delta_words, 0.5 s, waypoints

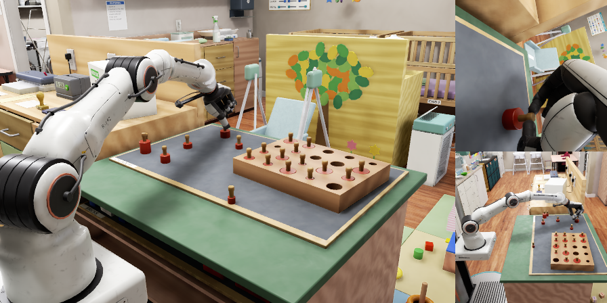R -13 443 1453, 46 88 12, -12 -7 99, 3, tips 24 47 155, 26 82 157, 9 62 105, -14 57 94, -30 55 84. Base. Camera 494, -1 35 94, 100 3 0

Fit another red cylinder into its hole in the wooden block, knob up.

R up 20 near 1 close 3t500509496i501492496m500500492r500500492l501502493 B500500500
